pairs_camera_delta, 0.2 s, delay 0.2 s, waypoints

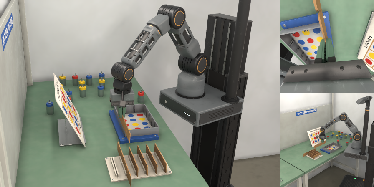R -80 85 1437, -5 91 41, -97 6 -25, 2. Base. Camera 770, 3 -92 -40

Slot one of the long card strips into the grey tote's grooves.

position x=+14 y=-39 z=+89 rotation rx=-1.5 ry=+0.4 rz=-0.5 grip=-2 | base forward=+0 left=+0 turn_left=+0.0
